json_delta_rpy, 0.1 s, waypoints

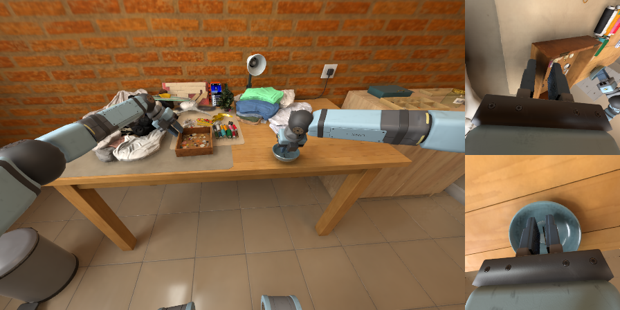R 681 -265 39, 42 -3 -91, -8 -100 0, 13. L 837 200 44, 3 -58 -81, 4 -81 58, 22. Camera 153 -6 453, 77 -6 -64, -7 -100 0

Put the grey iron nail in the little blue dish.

{"right": {"position": {"x": -2.7, "y": 0.1, "z": 17.6}, "rotation": {"roll": -0.1, "pitch": -0.2, "yaw": 0.0}, "grip": 0.21}, "left": {"position": {"x": -0.8, "y": -0.4, "z": 0.9}, "rotation": {"roll": -0.3, "pitch": 0.0, "yaw": -0.1}}}
